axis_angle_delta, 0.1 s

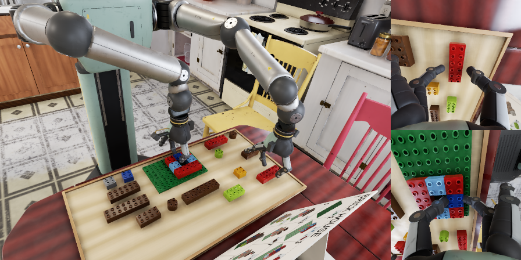R 481 68 797, 0 0 -100, -100 -2 0, 25, tips 0 -23 144, 23 88 141, 0 20 146, -23 88 141. L 702 311 810, 0 2 -100, 100 3 0, 43, tips 0 31 145, 23 -102 129, 0 -29 147, -23 -103 129. Base. Camera 1050 -279 1411, -65 47 -60, 55 83 7

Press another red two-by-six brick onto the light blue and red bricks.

right position: 0.0 0.0 -0.3; rotation: -0.92 0.25 0.32 0.2; gripper: 1.0; thumb: 0.0 2.4 -1.1; index: 0.0 0.0 0.0; middle: 0.0 -3.5 -1.9; ring: 0.0 0.0 0.0
left position: 0.1 0.0 -1.5; gripper: 4.3; thumb: 0.0 0.0 0.0; index: 0.0 0.0 0.0; middle: 0.0 0.0 0.0; ring: 0.0 0.1 0.0
base: 0.0 0.0 0.0
